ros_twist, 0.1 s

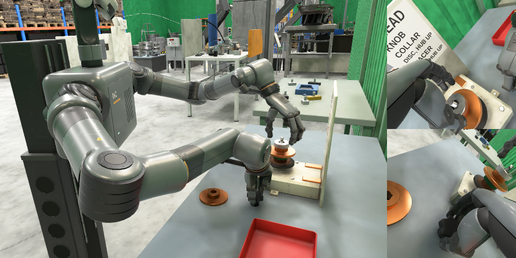R 526 -103 33, 1 1 -100, 36 93 1, 38, tips 16 19 123, 26 74 125, 6 73 124, -14 43 56. L 620 22 166, -1 -1 -100, -76 64 1, 61, tips 17 -8 123, 27 -86 125, 6 -86 124, -13 -40 67. Base. Camera 416 -822 501, -8 94 -34, 100 7 -4

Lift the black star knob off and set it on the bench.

right_twist: {linear: {x: 0.001, y: 0.000, z: 0.010}, angular: {x: 0.00, y: 0.00, z: 0.00}}
right_gripper: {position: 0.023}
right_thumb: {thumb_x: -0.006, thumb_y: -0.045, thumb_z: 0.025}
right_index: {index_x: 0.005, index_y: 0.025, index_z: 0.011}
right_middle: {middle_x: 0.000, middle_y: 0.020, middle_z: 0.015}
right_ring: {ring_x: 0.000, ring_y: 0.000, ring_z: 0.000}
left_twist: {linear: {x: 0.009, y: 0.012, z: -0.015}, angular: {x: 0.00, y: 0.00, z: 0.00}}
left_gripper: {position: 0.060}
left_thumb: {thumb_x: -0.001, thumb_y: -0.016, thumb_z: 0.000}
left_index: {index_x: 0.004, index_y: 0.011, index_z: 0.000}
left_middle: {middle_x: 0.000, middle_y: 0.014, middle_z: 0.001}
left_ring: {ring_x: 0.000, ring_y: 0.000, ring_z: 0.000}
cmd_vel: {linear: {x: 0.000, y: 0.000}, angular: {z: 0.00}}
